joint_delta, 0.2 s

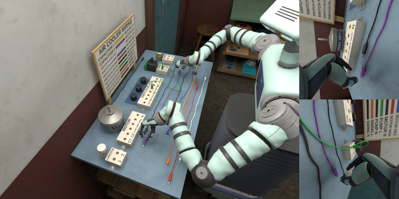R joints 62 67 -67 118 55 -105 87, 527 -306 809, 7 -57 -82, 99 11 1, 12, tips 13 22 105, 13 57 105, 5 36 62. L joints 47 49 -41 109 51 -118 74, 555 289 809, 2 57 -82, -100 4 1, 12, tips 13 -22 104, 13 -57 105, 5 -37 63. Torso joints 179. Base. Camera 362 707 1581, 25 -63 -74, -94 -35 -2

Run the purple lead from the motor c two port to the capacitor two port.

R488472463488429486470499t500500500i500500500m500500500 L501472452472433479507499t500501500i500500500m500500500 B500500500
